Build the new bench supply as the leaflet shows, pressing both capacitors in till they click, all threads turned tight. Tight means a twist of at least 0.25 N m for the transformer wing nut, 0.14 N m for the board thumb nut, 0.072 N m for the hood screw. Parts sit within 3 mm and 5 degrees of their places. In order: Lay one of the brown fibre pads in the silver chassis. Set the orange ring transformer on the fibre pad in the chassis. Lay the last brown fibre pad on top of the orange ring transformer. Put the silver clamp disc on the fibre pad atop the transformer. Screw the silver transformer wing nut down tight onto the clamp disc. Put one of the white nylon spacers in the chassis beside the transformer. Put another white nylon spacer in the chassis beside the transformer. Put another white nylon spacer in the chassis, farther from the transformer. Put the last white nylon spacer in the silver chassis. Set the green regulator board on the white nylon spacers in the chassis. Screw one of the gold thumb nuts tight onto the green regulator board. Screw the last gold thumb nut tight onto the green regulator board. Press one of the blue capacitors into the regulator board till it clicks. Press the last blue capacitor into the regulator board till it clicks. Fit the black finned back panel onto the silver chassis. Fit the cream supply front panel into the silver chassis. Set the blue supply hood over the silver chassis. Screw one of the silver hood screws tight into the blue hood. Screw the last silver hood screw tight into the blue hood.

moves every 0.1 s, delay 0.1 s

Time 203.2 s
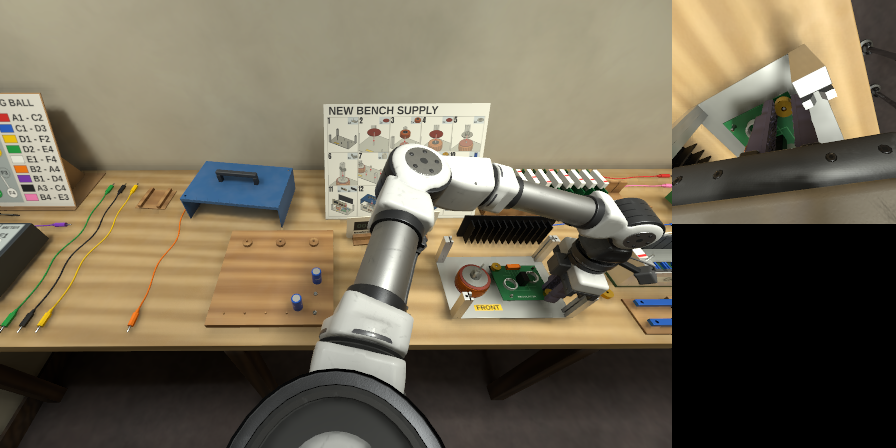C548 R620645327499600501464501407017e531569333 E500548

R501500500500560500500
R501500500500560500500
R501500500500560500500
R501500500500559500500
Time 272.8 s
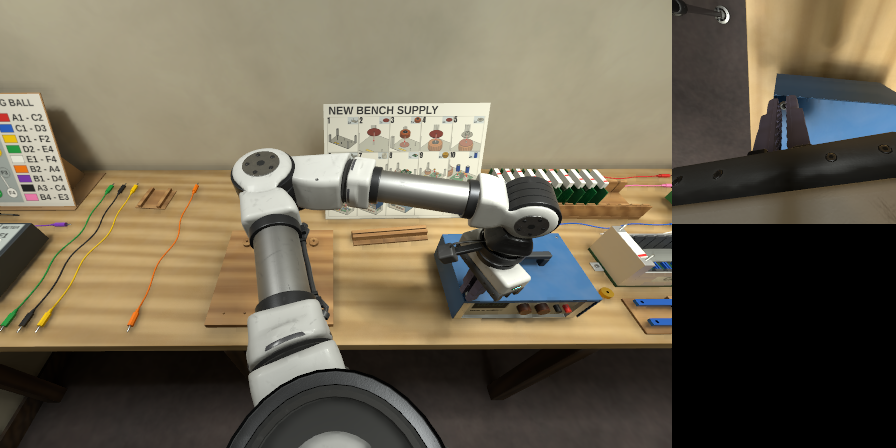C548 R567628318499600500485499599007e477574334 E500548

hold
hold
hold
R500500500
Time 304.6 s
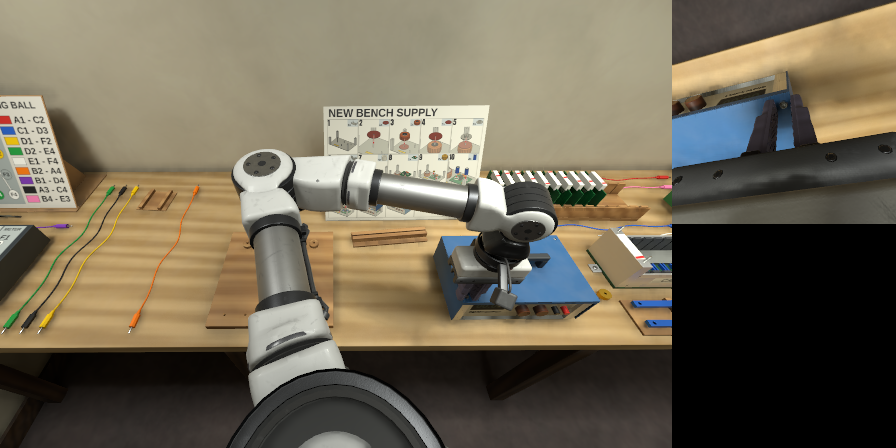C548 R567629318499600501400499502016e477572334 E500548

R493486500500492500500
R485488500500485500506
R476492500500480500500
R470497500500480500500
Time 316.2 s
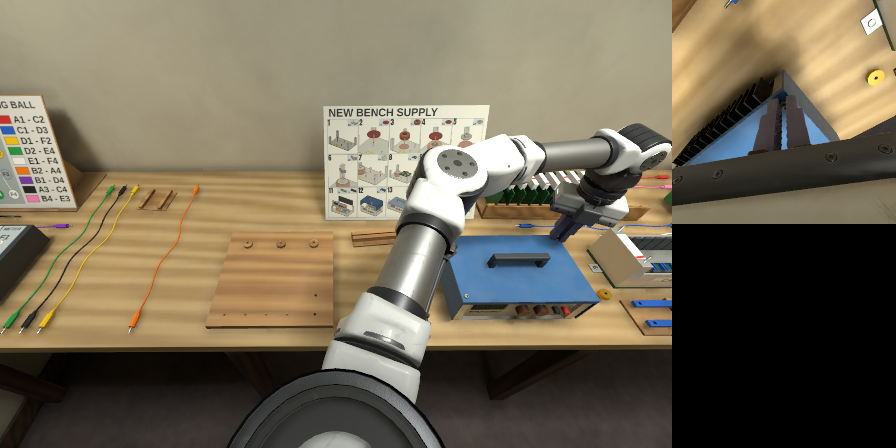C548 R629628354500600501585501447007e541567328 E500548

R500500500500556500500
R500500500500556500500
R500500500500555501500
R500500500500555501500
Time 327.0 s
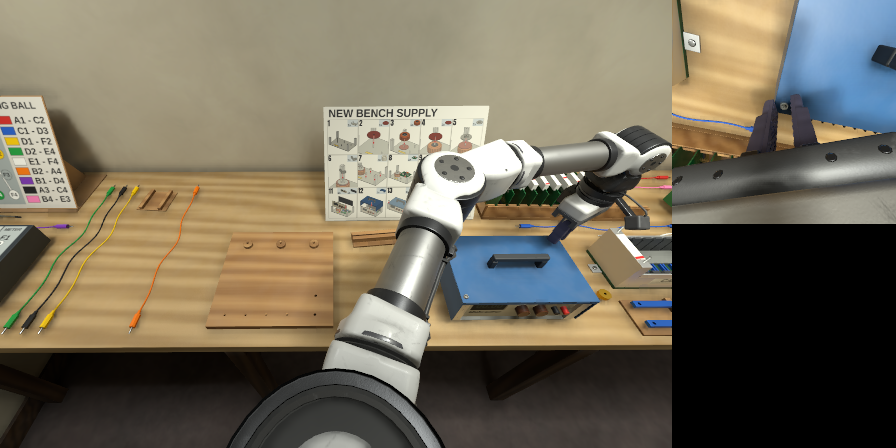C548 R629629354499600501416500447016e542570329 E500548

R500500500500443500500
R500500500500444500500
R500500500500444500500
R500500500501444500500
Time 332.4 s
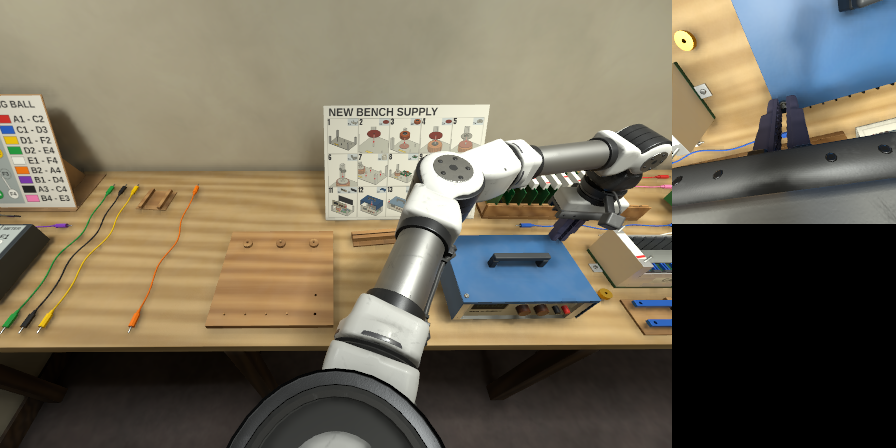C548 R629628354499600501402499519007e541570329 E500548

R500500500500557500500
R500500500500553500510
R500500500500534500508
R500500500500514500500
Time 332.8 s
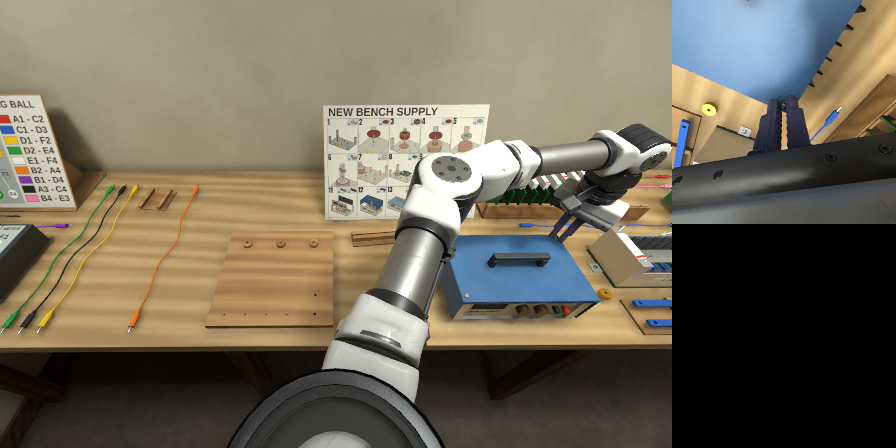C548 R629628354500600501443499582007e541570329 E500548

hold
hold
hold
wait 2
R500500500500478500500
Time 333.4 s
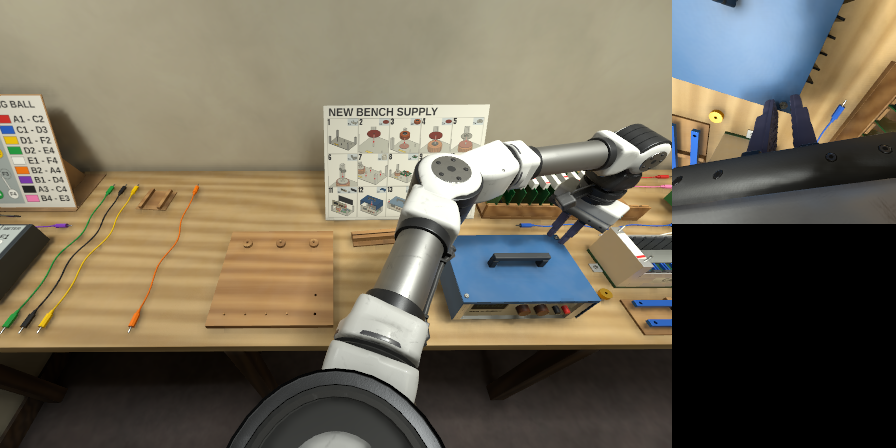C548 R629628354500600501445499584015e541570329 E500548

R500500500500457500500
R500500500500445500500
R500500500500444500500
R500500500500443500500
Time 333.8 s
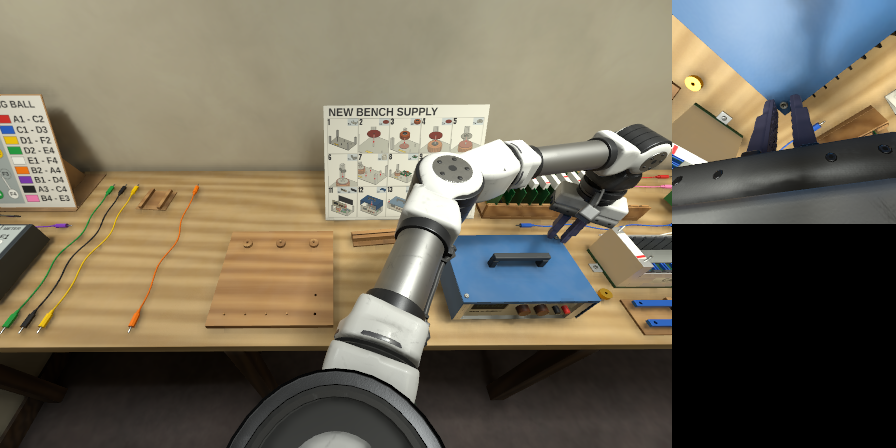C548 R629628354500600501409499541015e541570329 E500548

R500500500500443500500
R500500500500443500500
R500500500500443500500
R500500500500444500500
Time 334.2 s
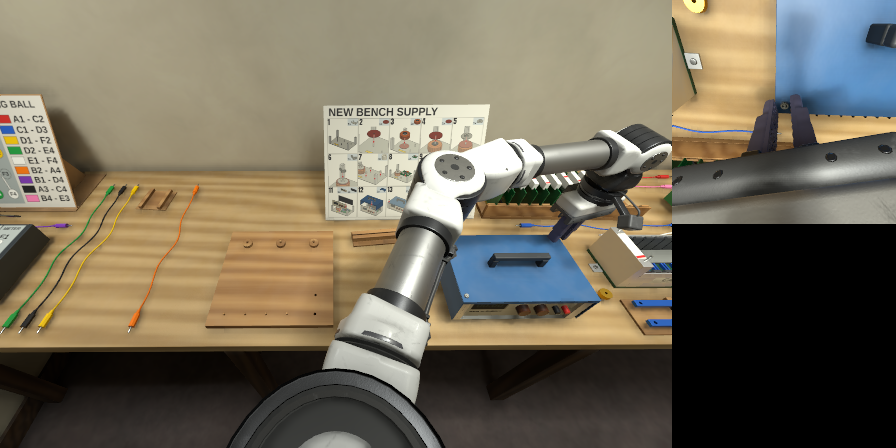C548 R629628354499600501407500464015e542569329 E500548

R500500500500444500500
R500500500500443500500
R500500500501443500500
R500500500501444500500
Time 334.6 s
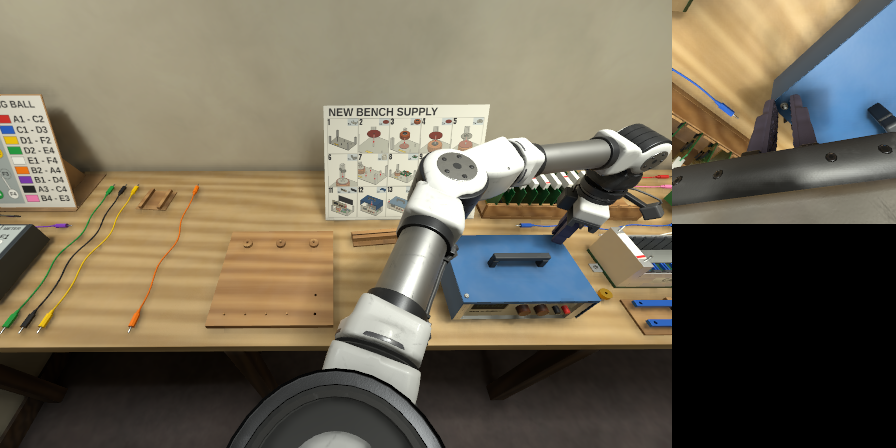C548 R629628354499600501460500408015e542568328 E500548

R500500500500444500500
R500500500500443500500
R500500500500443500500e499501500
R500500500500443500500
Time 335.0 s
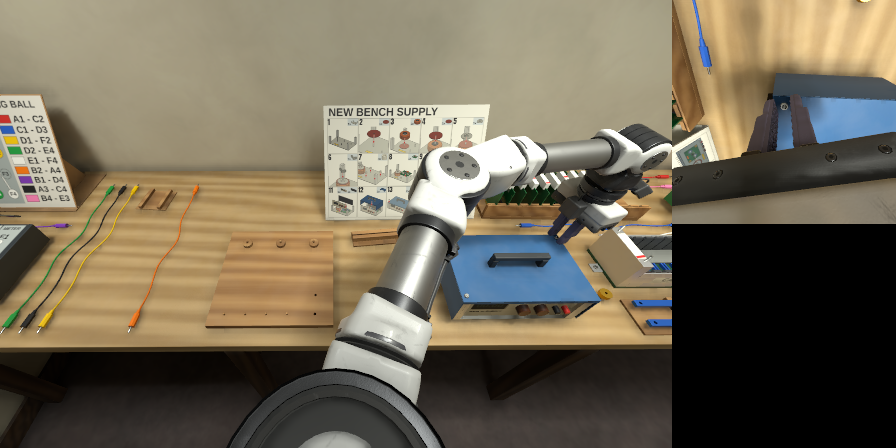C548 R629628354499600501536501407015e542568328 E500548

R500500500500444500500
R500500500500444500500
R500500500501443500500
R500500500501443500500
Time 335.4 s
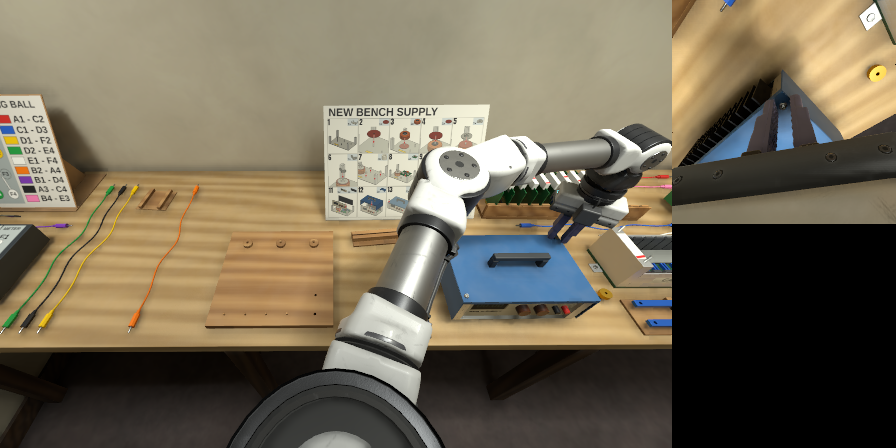C548 R629628354499600500591501460015e542568328 E500548

R500500500500444500500
R500500500500444500500
R500500500500443500500
R500500500500443500500
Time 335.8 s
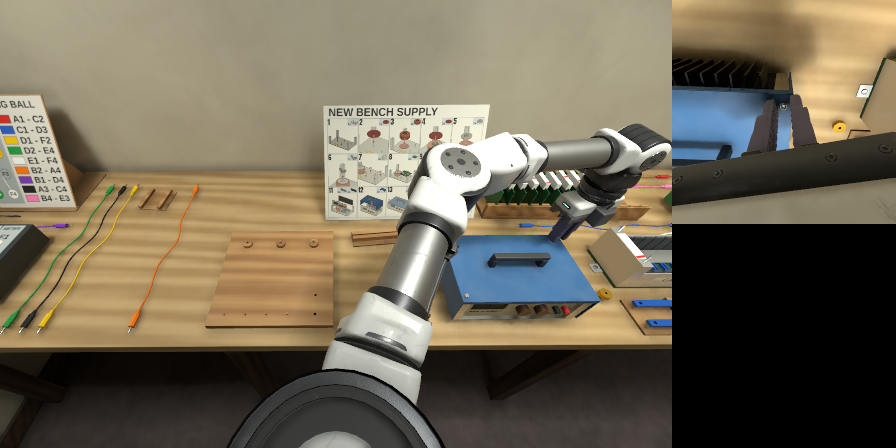C548 R629628354499600501593500536015e542566328 E500548

R500500500500443500500
R500500500500444500500
R500500500500447500500
R500500500500465500500
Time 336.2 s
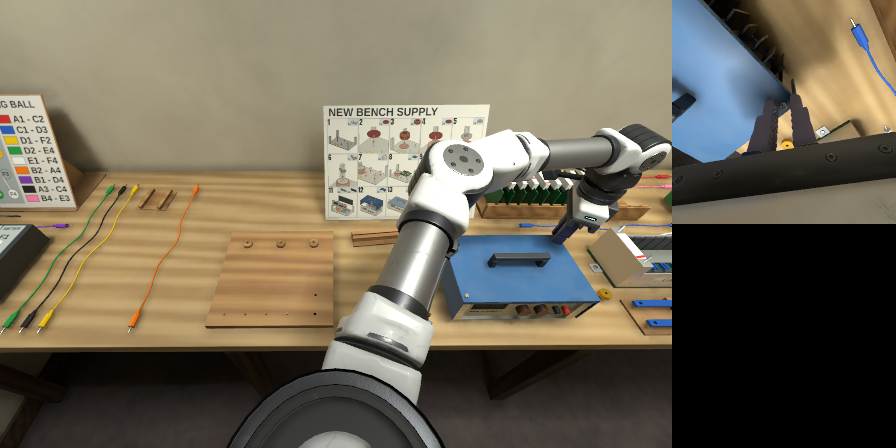C548 R629628354500600501540499591015e542565328 E500548

hold
R500500499500498500500
R500500500500500500484
hold
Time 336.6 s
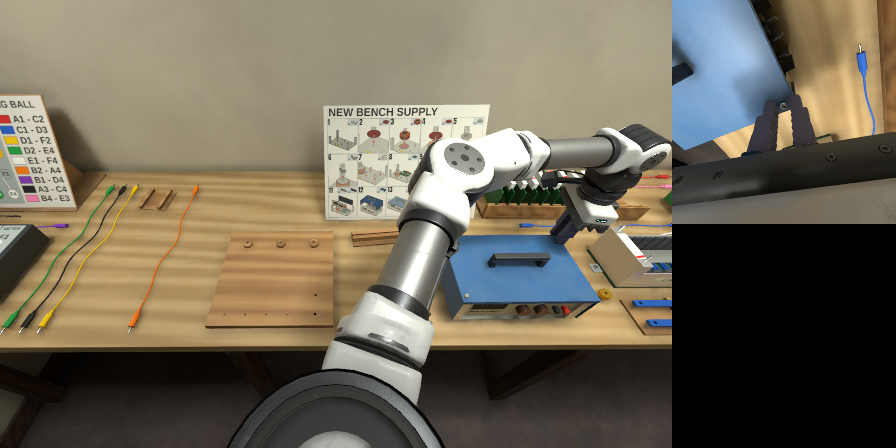C548 R629628354500600501520499598015e542564328 E500548

hold
hold
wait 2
R500500500500504500500
R500500500500522500500
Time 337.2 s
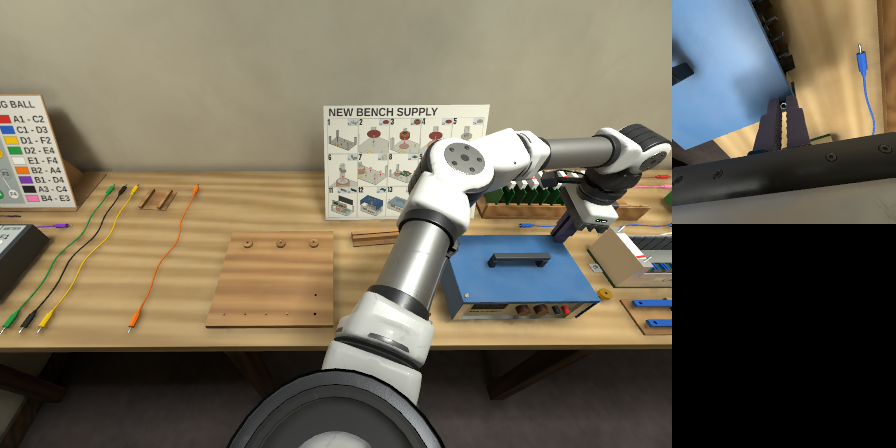C548 R629628354500600501520499598007e542564328 E500548

R500500500500542500500
R500500500500554500500
R500501500500556500500
R500500500500556500500
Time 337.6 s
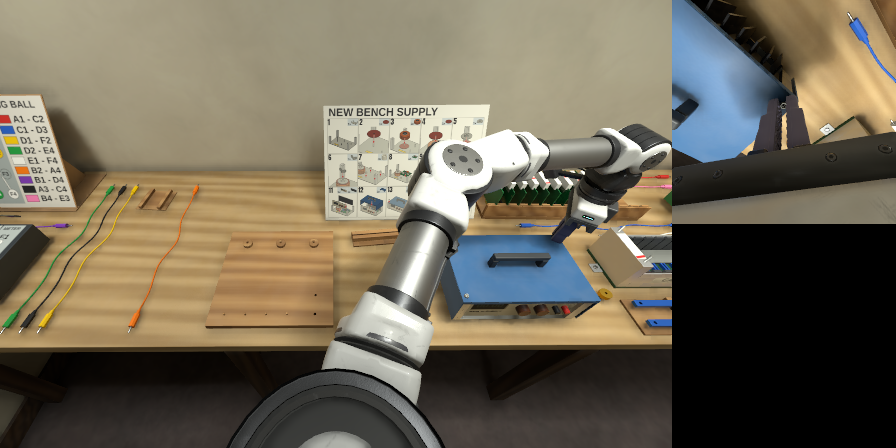C548 R629628354500600501570500571007e542565328 E500548

R500500500500556500500
R500500501500557500500
R500500501500557500500
R500500501500557500500
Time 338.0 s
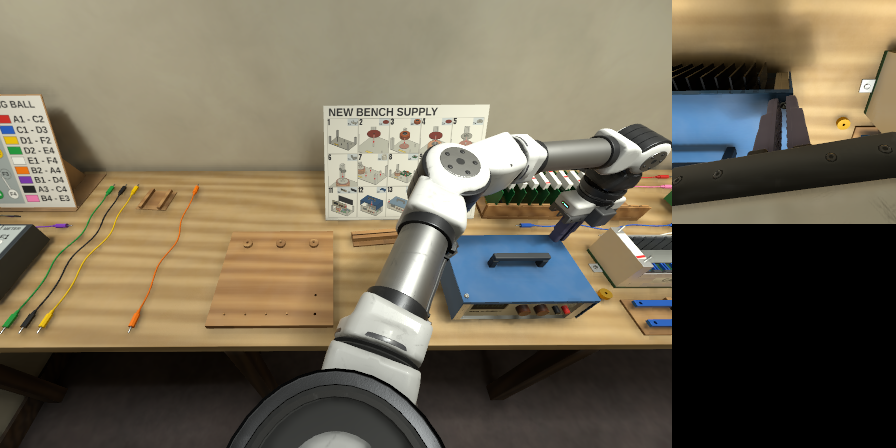C548 R629628354499600501599501511007e542566328 E500548

R501500501500556500500
R501500501500556500500
R501500501500557500500
R501500501500557499500
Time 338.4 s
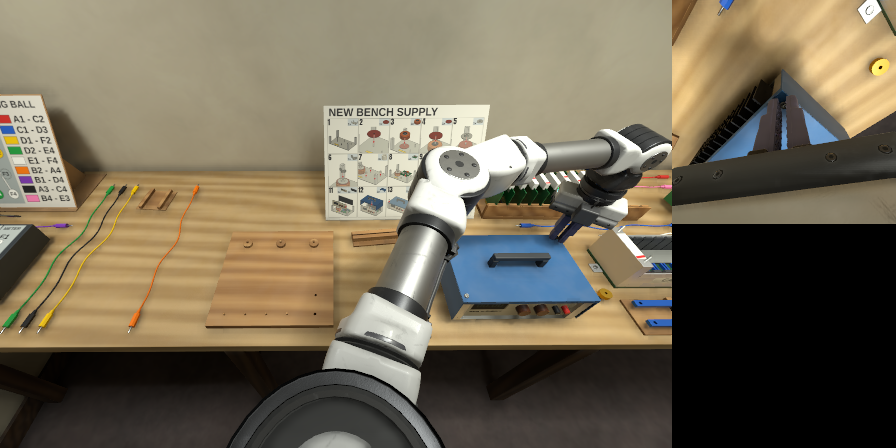C548 R629628354499600501578501438007e542567328 E500548

R501500501500556499500
R501500501500556500500
R501500500500557500500
R501500500500557500500
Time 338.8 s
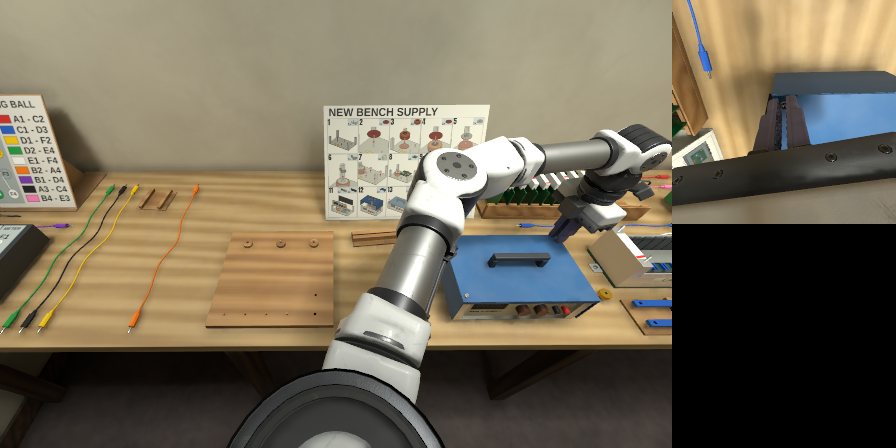C548 R629628354499600501501501400007e542569328 E500548

R501500500500557500500
R501500500500556500500
R501500500499556500500
R501500500499557500500
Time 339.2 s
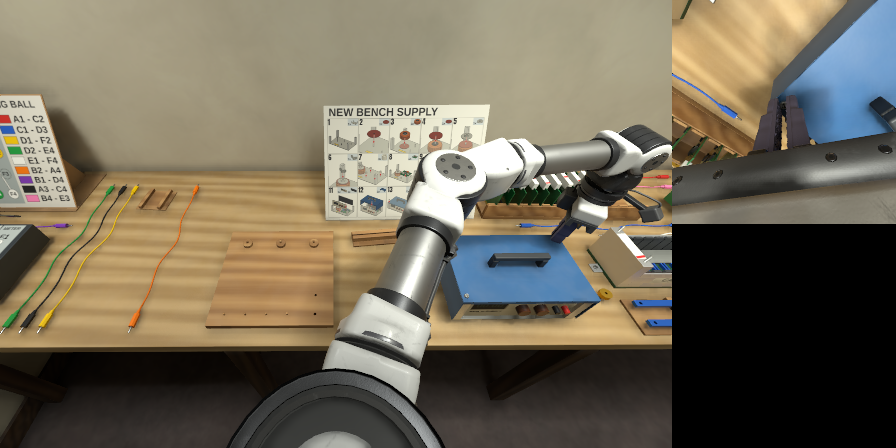C548 R629628354499600502437501422007e542569329 E500548

R501500500500557500500
R501500500500557500500
R501500500500557500500
R501500500500557500500
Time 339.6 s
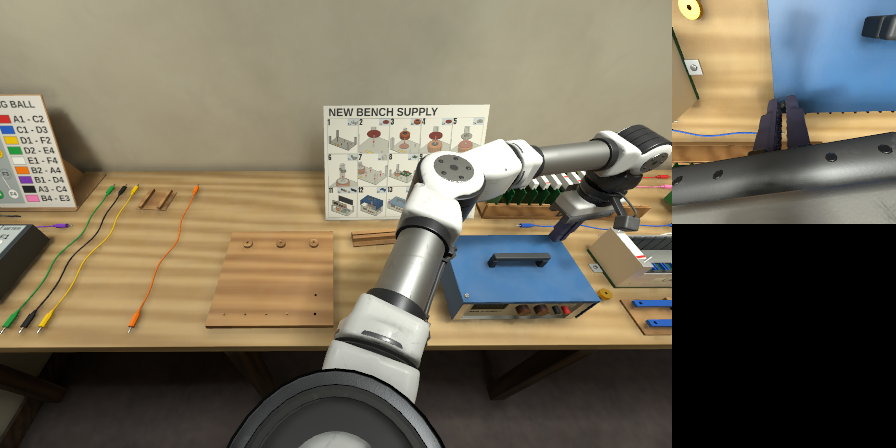C548 R629628354499600502401499490007e541570329 E500548

R500500500500556500500
R500500500500556500500
R500500500500553500510
R500500500500535500509
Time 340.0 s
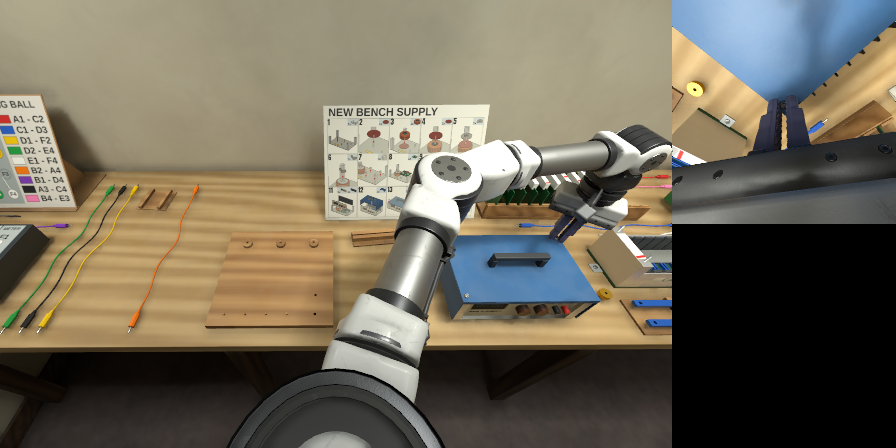C548 R629628354500600502422499563007e541570329 E500548

hold
hold
R500500500500500500500
hold
hold
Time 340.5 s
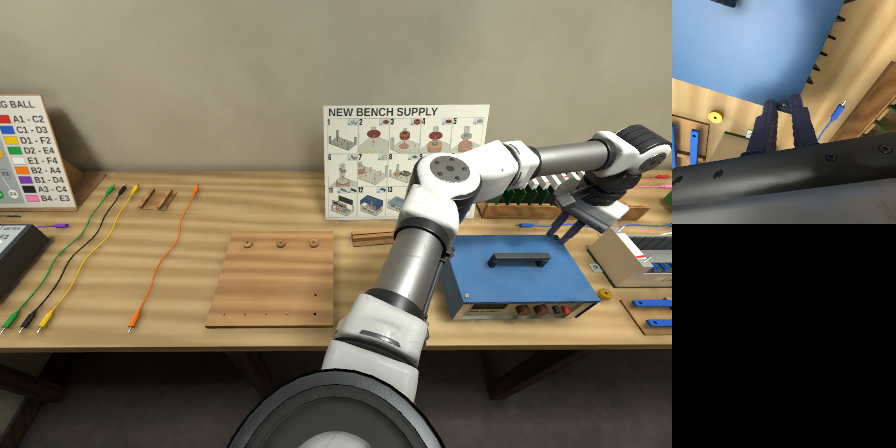C548 R629628354500600502445499584016e541570329 E500548

R500500500500478500500
R500500500500456500500
R500500500500444500500
R500500500500444500500
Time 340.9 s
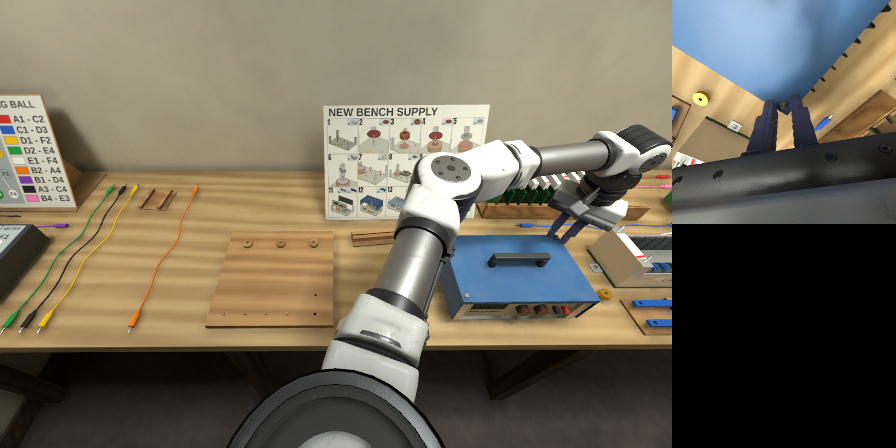C548 R629628354500600502418499557016e541570329 E500548

R500500500500444500500
R500500500500444500500
R500500500500443500500
R500500500500443499500
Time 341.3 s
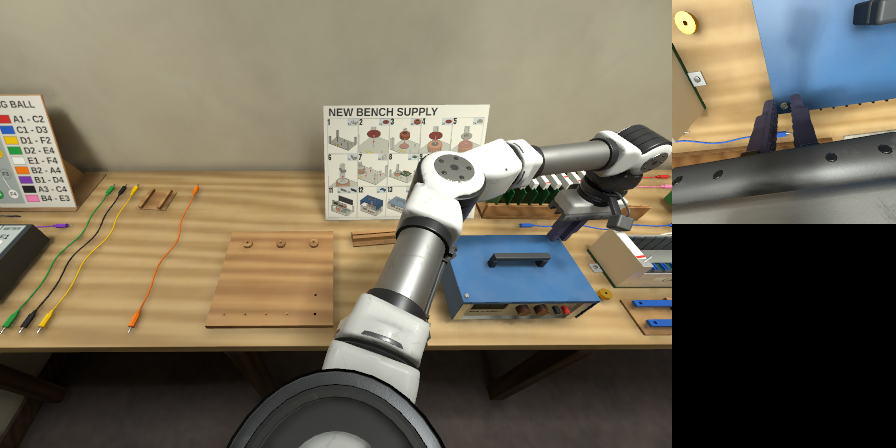C548 R629628354499600502401499483016e541569329 E500548

R500500500500443499500
R500500500500444500500
R500500500500444500500
R500500500500443500500
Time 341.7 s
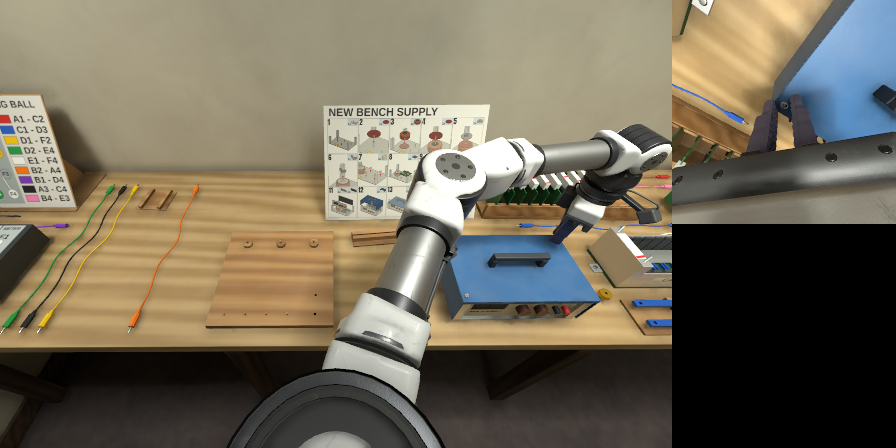C548 R629628354499600501442500418016e542569329 E500548

R500500500500443500500
R500500500500443500500
R500500500500444500500
R500500500500444500500e499501500
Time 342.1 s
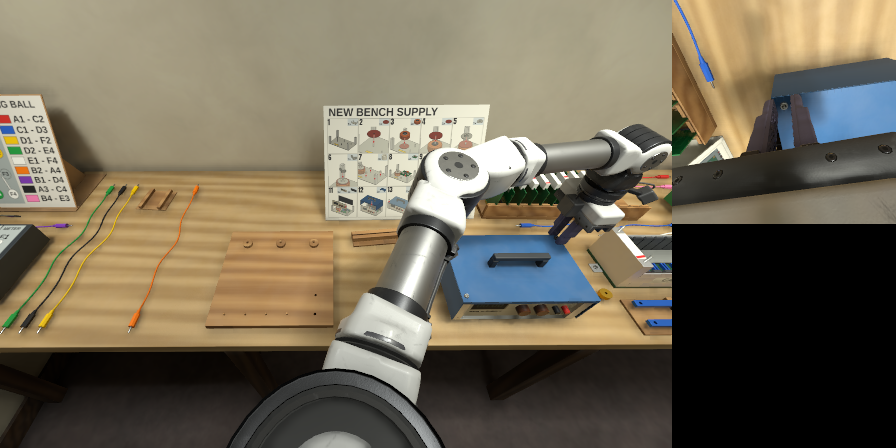C548 R629628354499600501518501402016e542568328 E500548

R500500500500444500500
R500500500501443500500
R500500500501443500500
R500500500500443500500
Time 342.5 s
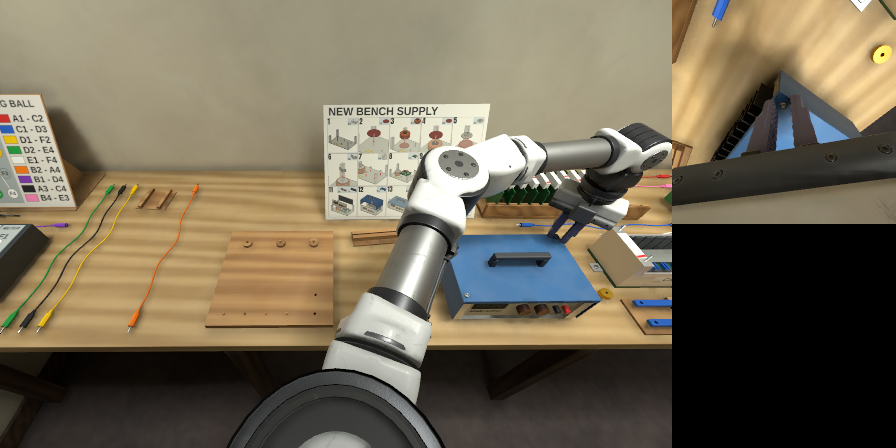C548 R629628354499600501582501443016e542567328 E500548

R500500500500443500500
R500500500500444500500
R500500499500444500500
R500500500500443500500
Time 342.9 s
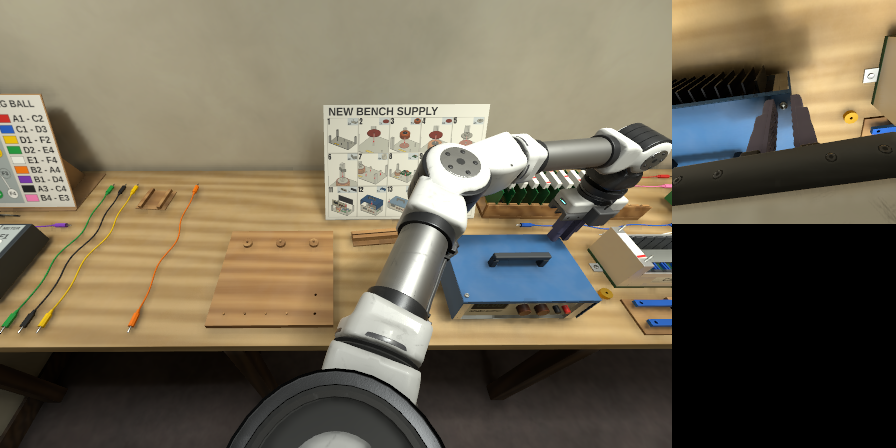C548 R629628354500600500596500527016e541566328 E500548

R500500500500443500500
R501500500500444500500
R500500500500444500500
R500500500500447500500
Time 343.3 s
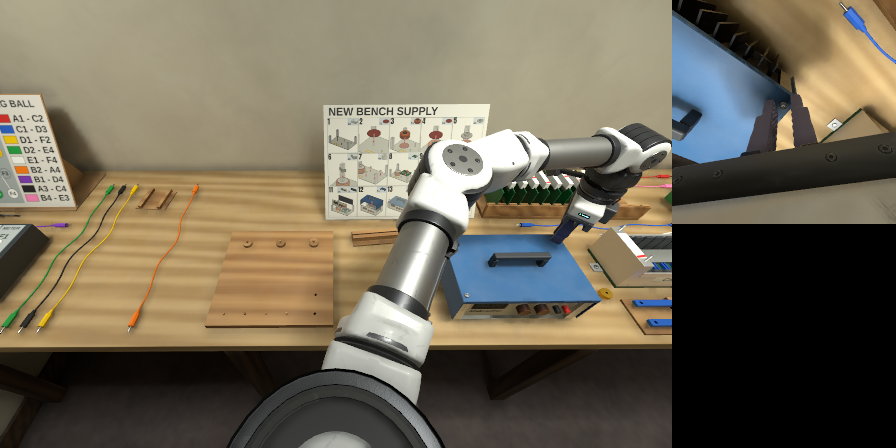C548 R629628354500600501557500582016e542565328 E500548

R500500500500465500500
R500500500500485500500
hold
R500500500500500500484
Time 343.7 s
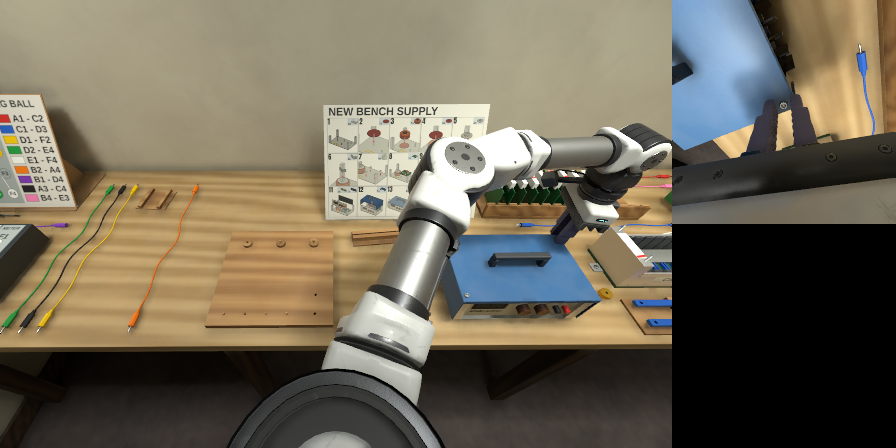C548 R629628354500600501519499598016e542564328 E500548

hold
hold
hold
R500500500500504500500
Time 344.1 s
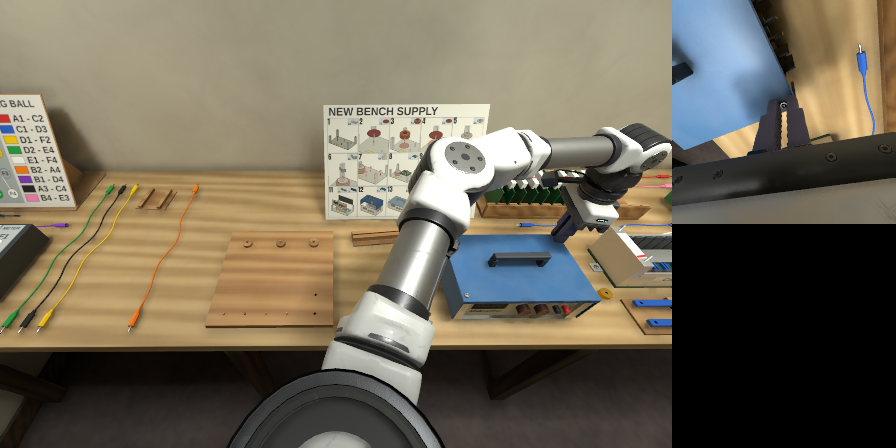C548 R629628354500600501519499598008e542564328 E500548

R500500500500523500500
R500500500500543500500
R500500500500555500500
R500500500500558500500
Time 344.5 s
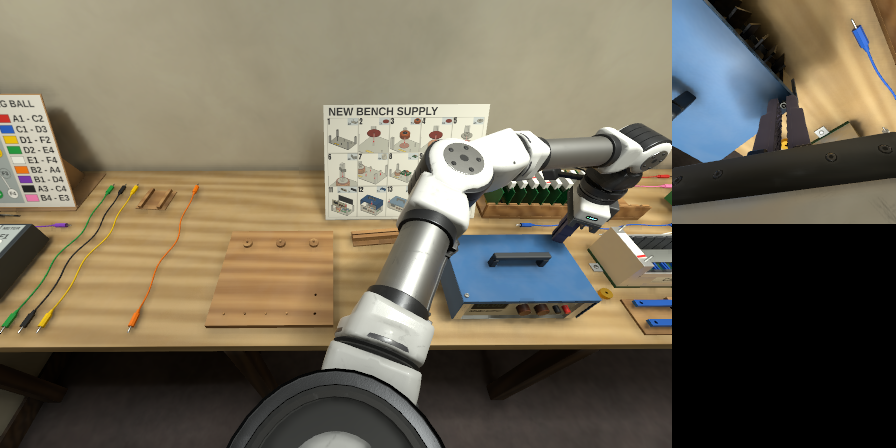C548 R629628354500600501555499583008e542564328 E500548

R500500501500558500500
R500500501500558500500
R500500501500558500500
R500500501500558500500
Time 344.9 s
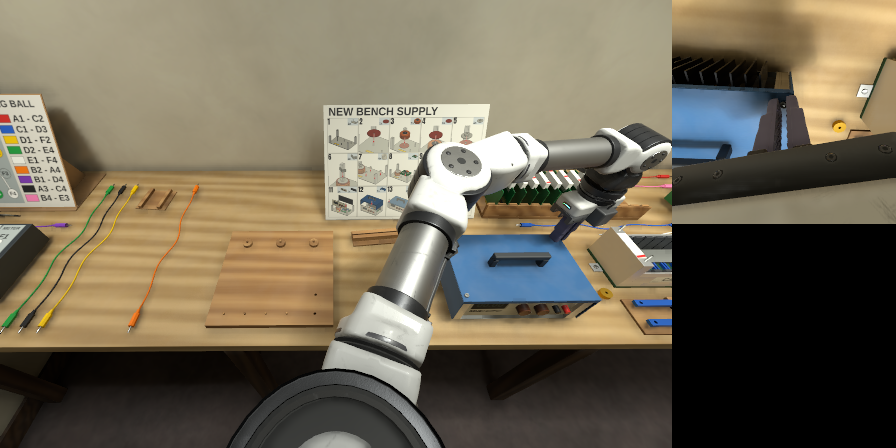C548 R629628354499600500598501518008e542566328 E500548

R500500501500558500500
R501500501500558499500
R501500501500558499500
R501500501500558500500
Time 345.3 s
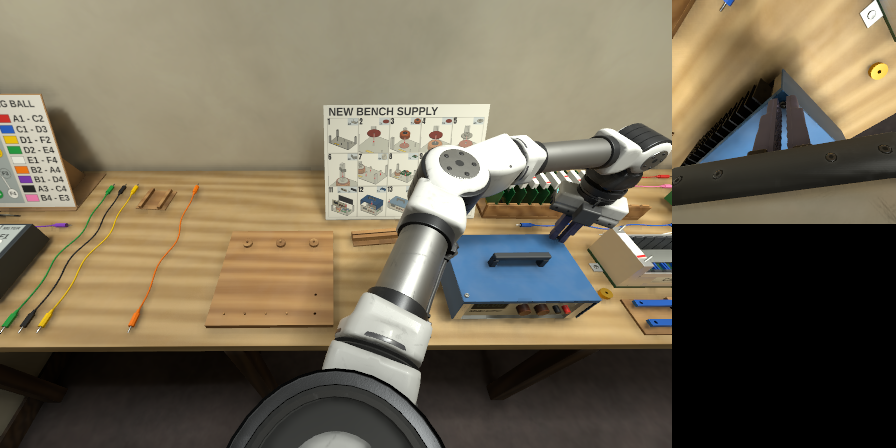C548 R629628354499600500581501441008e542567328 E500548

R501500501500558500500
R501500501500558500500
R501500501500559499500
R501500501500559499500
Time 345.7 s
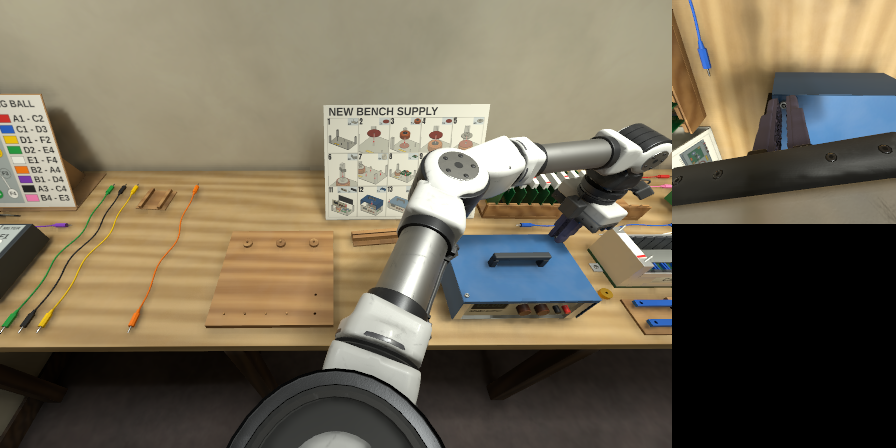C548 R629628354498600501513501401008e542568328 E500548

R501500500500558499500
R501500500500558500500
R501500500500558500500
R501500500500558500500
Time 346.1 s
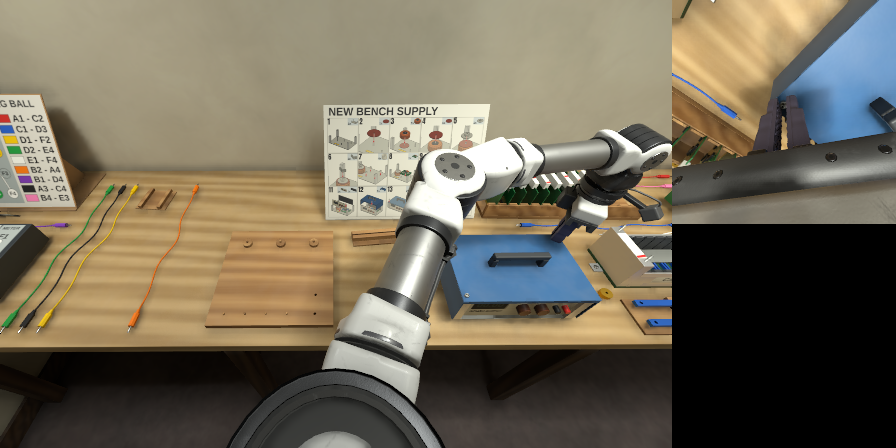C548 R629628354499600502437500422008e541569329 E500548

R501500500500558500500
R501500500500558500500
R500500500500559500500
R500500500500555500500
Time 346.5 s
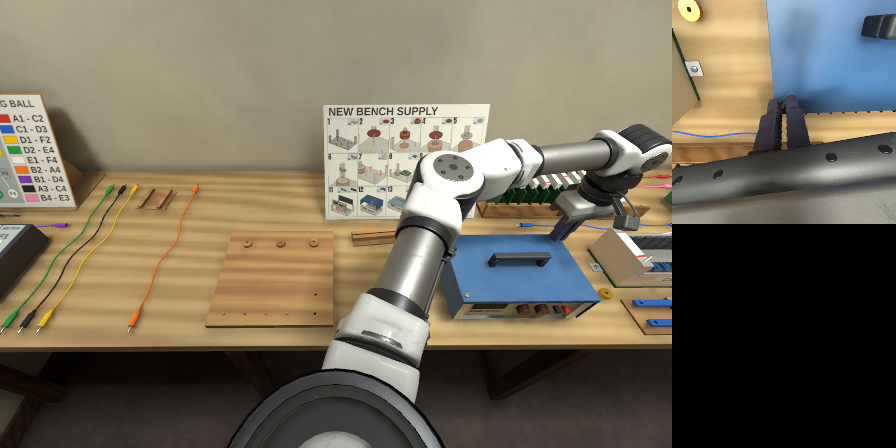C548 R629628354499600502400500491007e541569329 E500548

R500500500500536500500
R501500500500515500500
hold
hold
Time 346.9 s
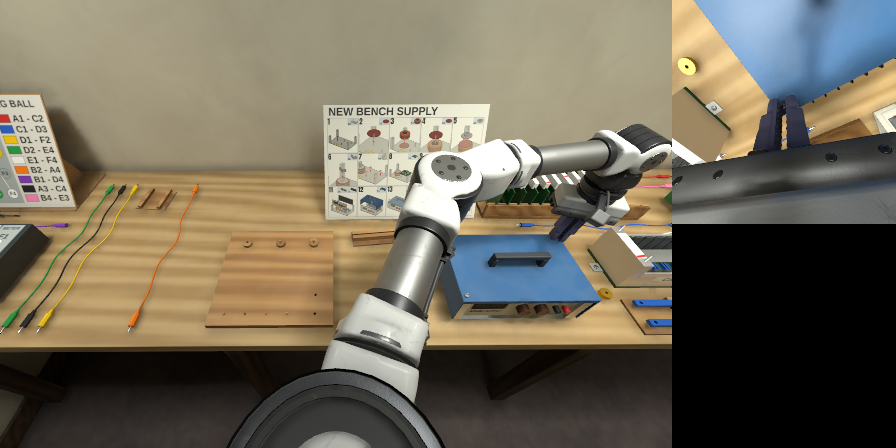C548 R629628354500600502405499533007e541570329 E500548

R500500500500509500500
R500500500500516500500
R500500500500514500500
hold
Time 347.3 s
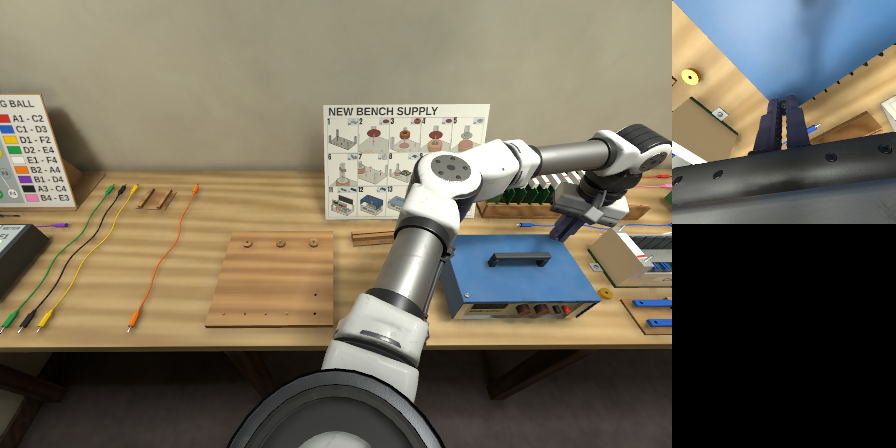C548 R629628354500600502411499545007e541570329 E500548

hold
hold
R500500500500508500500
R500500500500515500500
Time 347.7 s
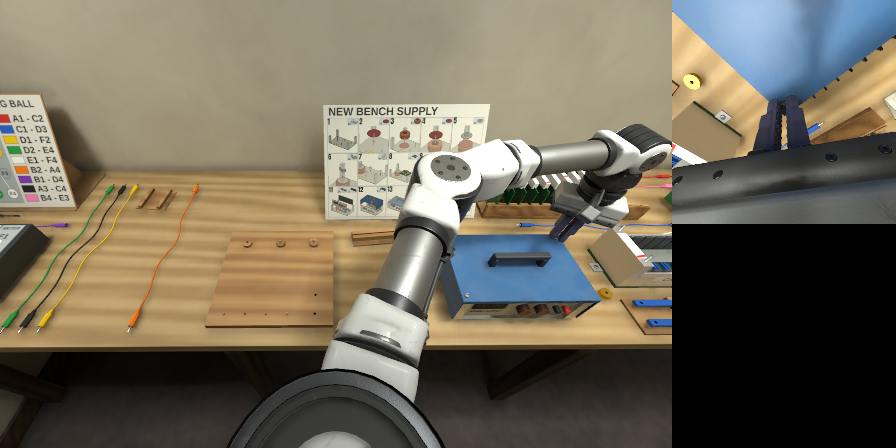C548 R629628354500600502412499548007e541570329 E500548

R500500500500513501500
R500500500500506501500
hold
hold
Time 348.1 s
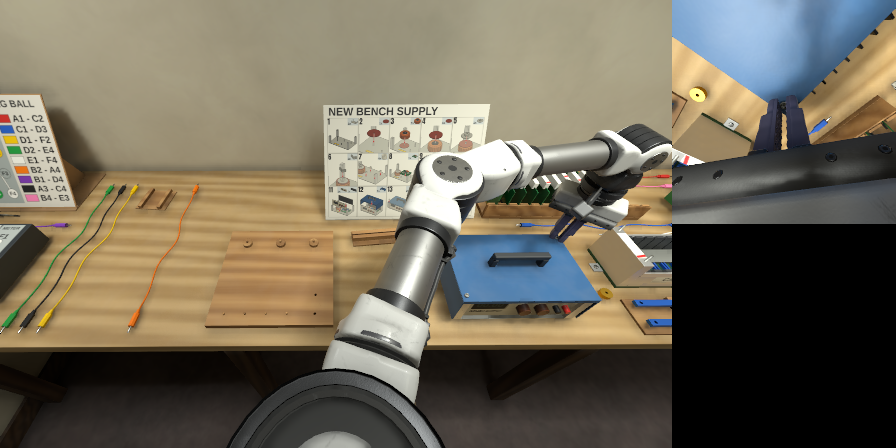C548 R629628354499600502420499560007e541570329 E500548

R500500500500500500510
R500500500500500500509
hold
hold
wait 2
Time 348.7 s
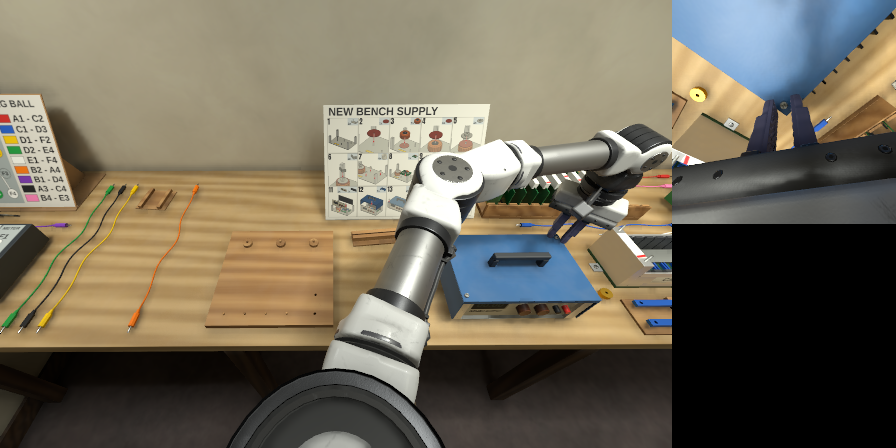C548 R629628354499600502420498560016e541570329 E500548

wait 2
R500494500
R500487499
R500477493
R500470485500500500540
R500462479500500500540
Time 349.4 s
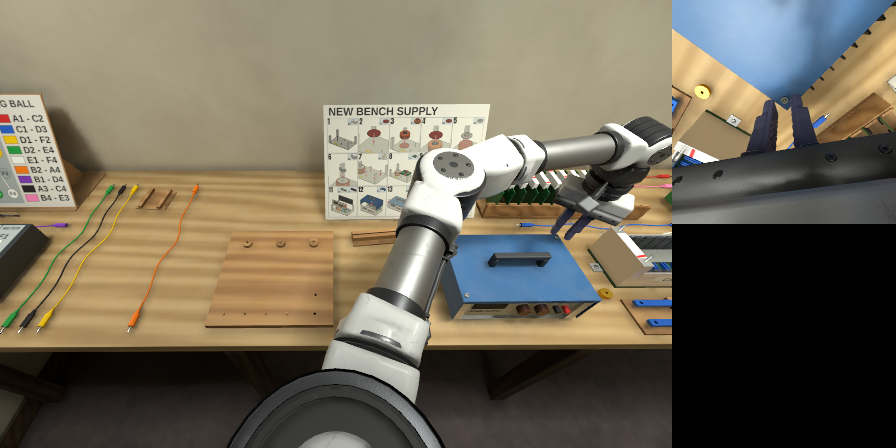C548 R629623353499600502420499560016e541568329 E500548

R501457475500500500540
R500458473500500500540
R500463473500500500540
R500476478500500500534
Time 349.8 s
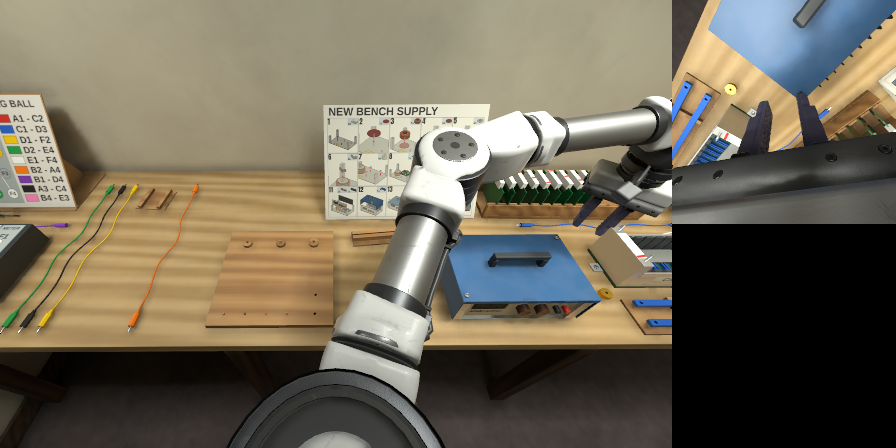C548 R629605342500600502420499560043e539557328 E500548

R500488484
R500497491499500500500
hold
hold
